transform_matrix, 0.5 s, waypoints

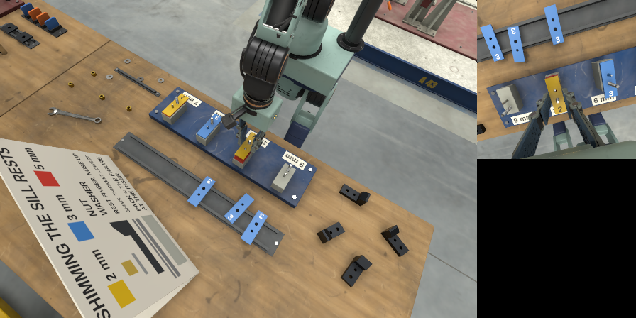R 405 53 91, 0 0 -100, 0 -100 0, 29. Base. Camera 752 194 689, -43 -20 -88, -55 83 8
matrix: 1.000 -0.002 -0.004 0.405 -0.002 -1.000 -0.002 0.053 -0.004 0.002 -1.000 0.091; gripper: 0.029
base: 0.000 0.000 0.000

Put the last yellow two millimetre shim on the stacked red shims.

matrix: 1.000 -0.001 -0.003 0.404 -0.001 -1.000 -0.002 0.053 -0.003 0.002 -1.000 0.078; gripper: 0.024
